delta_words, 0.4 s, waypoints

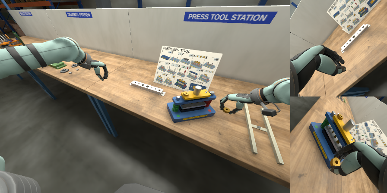R 379 389 313, 0 100 0, -56 0 83, 21, tips 13 21 104, 20 55 105, 5 55 105. L -234 294 471, 0 100 0, -48 0 -88, 5, tips 13 -30 105, 20 -48 105, 5 -48 105. Base. Camera 517, -2 68 73, 100 3 0

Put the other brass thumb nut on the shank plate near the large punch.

R left 40 up 55 away 70 ccw 13 close 15t501513496i499494498m500493497 L away 1 tipaway 0 open 1t500501500i500499501m500500501 B500500500
